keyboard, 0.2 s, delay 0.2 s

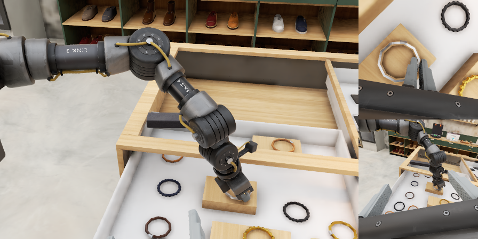R -38 397 309, -1 16 99, 93 -36 7, 110. L 176 736 703, 41 90 16, 37 0 -93, 6. Camera 788, 0 56 83, 100 1 0

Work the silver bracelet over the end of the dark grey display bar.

R> d6 f13 w17 k2 e7 l2 x3 L> a3 r25 s10 k1 q2 j1 x6
